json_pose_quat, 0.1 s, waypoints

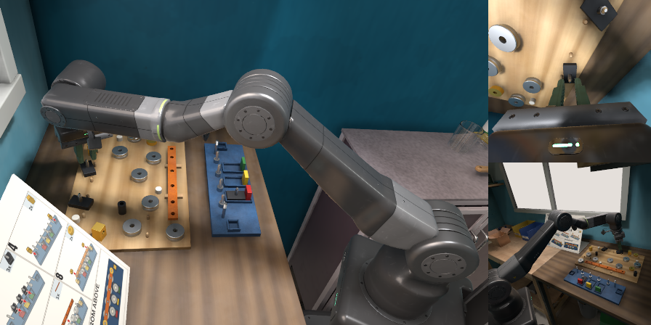R 842 50 911, 18 -11 -98, 53 85 0, 19. Base. Camera 335 555 1509, 18 -75 -64, -92 -36 17
{"arm": {"position": [0.842, 0.050, 0.911], "rotation": [0.100, 0.271, 0.957, -0.030], "gripper": 0.019}, "base": [0.000, 0.000, 0.000]}

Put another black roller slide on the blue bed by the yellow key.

{"arm": {"position": [0.842, 0.051, 0.892], "rotation": [0.100, 0.271, 0.957, -0.029]}, "base": [0.001, -0.001, 0.000]}
